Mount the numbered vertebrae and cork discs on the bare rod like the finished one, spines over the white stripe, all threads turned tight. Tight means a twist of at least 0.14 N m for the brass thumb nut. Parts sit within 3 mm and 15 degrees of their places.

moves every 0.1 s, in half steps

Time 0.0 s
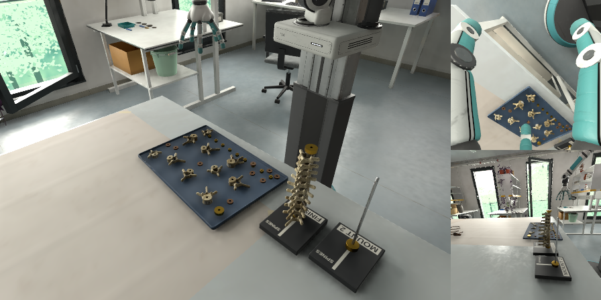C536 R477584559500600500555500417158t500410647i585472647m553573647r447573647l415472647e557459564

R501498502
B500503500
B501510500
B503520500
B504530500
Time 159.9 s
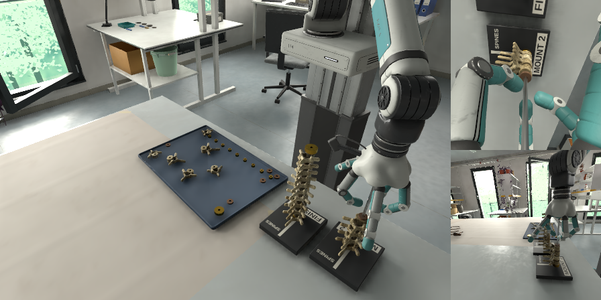C536 R573615358500600500600500490021t500481632i612464630m511515633r489515632l388463629e582503448

Rt500500501r499501501
Rt500492507m505507507r495507507
Rt500473515m518524516r482525516
Rt500447516m532545516r467545516
Rt500443508m534547508r466547508
Rt500455500r475534500
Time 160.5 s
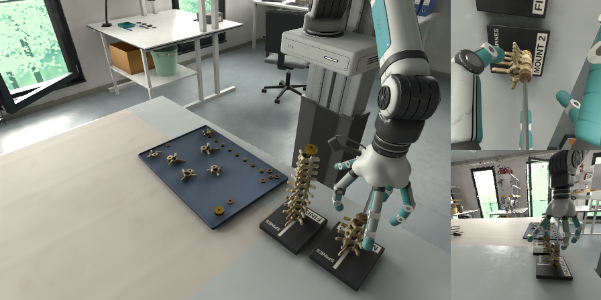C536 R573615358500600500600500490114t500435650i613463629m538553651r462553651l387463629e582503448

Rt500475496m515520496r485520496
hold
hold
Rt500499500
hold
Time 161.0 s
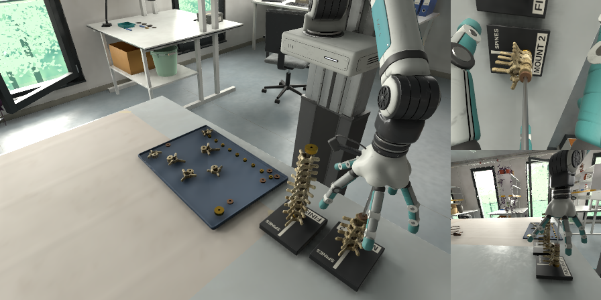C536 R573615358500600500600500490158t500410647i613463629m553572647r447572647l387463629e582503448

R500484503t500510500m498497500r502497500
R500464503t500513500m496494500r504495500
R501442504m494492500r506492500
R501426504t500508499m494492499r506492499
R500410506t500506499m494492499r506492499
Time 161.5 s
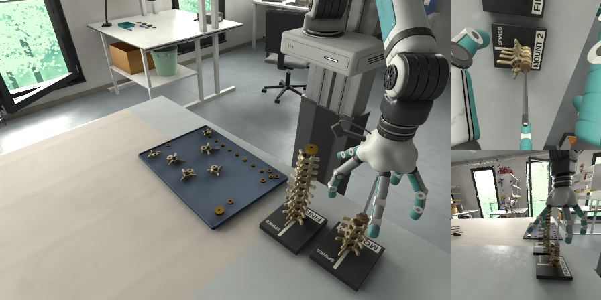C536 R573604358500600500600500490141t500423647i613463629m547564647r453564647l387463629e582497451

R496400508t500505500m494492499r506492499
R479410525t500505500m494492500r506492500
R457432552500498500500t500505500m494491500r507491500
R441462573502496499500t500506500m493491500r507490500
R432490581502496499500t500507500m493490500r507490500
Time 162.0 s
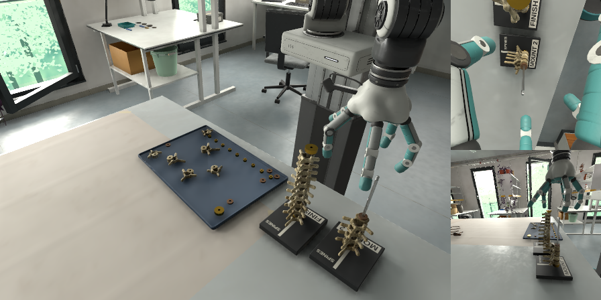C536 R567585365500600499600500491118t500431646i613463629m539553647r461553646l387463629e579483462

R432514581500496500500t500508500m493490500r507490500
R433528582501496502500t500508500m493490500r507490500
R435536581501496502500t500508500m493490500r507490500
R435540578t500508500m493490500r507490500
R437540577500498500500t500508500m493490500r507491500
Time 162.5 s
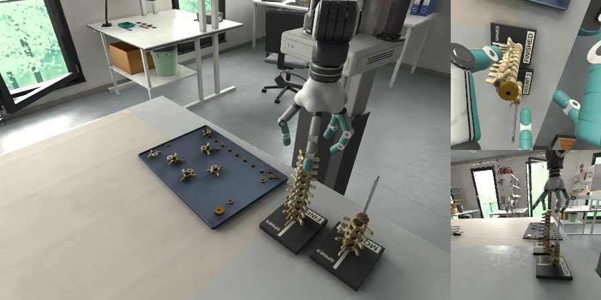C536 R546593389500600500600500495084t500443646i613463629m528538647r472538647l387463629e572475471

R437542577500496500500t500510500m494492500r506492500
R435542578t500511500m497496500r503496500
R435542578501496502500t500511500m498497500r502497500
R435540578t500511500
R437542577501498502500t500503499m497496499r503496499l501500501
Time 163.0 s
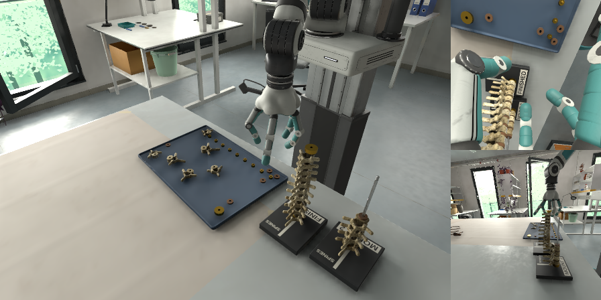C536 R530604407501600500600499498063t500457646i613463629m522530647r478531646l387463629e563474477

R437542577500496500500t500509497i497501503m493491497r507491497l503501503
R435542578t500501500i500500499m500501500r500500501l500501500
R435542578500496503500t500502500i500500499m499500500r500499500
R437542577t500499502m503505502r497505502l498500498
R438542578500498500500i502499498l497498497
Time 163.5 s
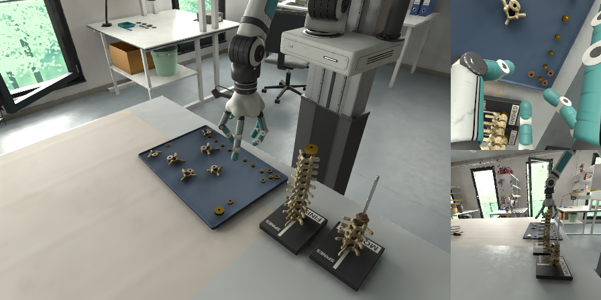C536 R510617430500600500600500502054t500463646i609465632m520528646r480527646l390465632e552476481

R437540577500498500500i502499498l498499497
R435540578501496502500m501501500r499501500l497498497
R435542578501496502500i504499496l499500499
R437542574
R441540573500498500500
